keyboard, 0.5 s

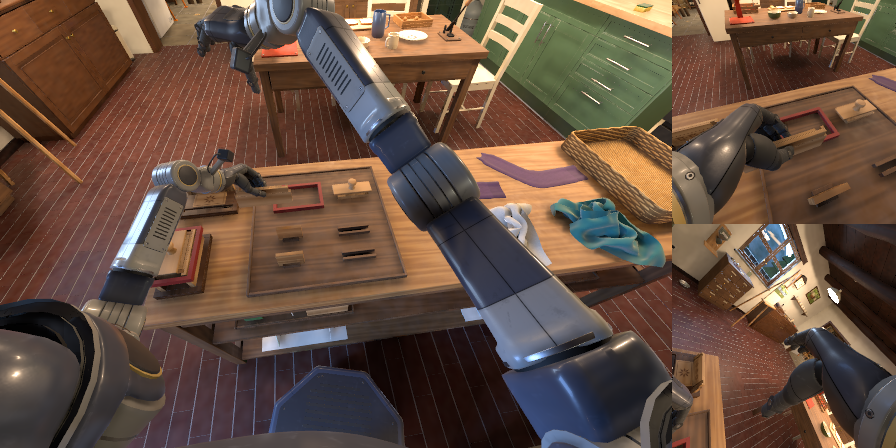R -213 218 551, -33 84 44, -81 -49 31, 96, tips 15 -12 123, 21 106 124, 4 106 125, -13 107 122, -28 104 102. L -214 529 511, 58 82 2, 11 -5 -99, 7, tips 16 -39 124, 22 -61 124, 4 -60 122, -12 -71 122, -28 -72 109. Base. Camera 671, 0 80 60, 100 0 0

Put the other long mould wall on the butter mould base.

L> a116 w22 k1 e1 x7
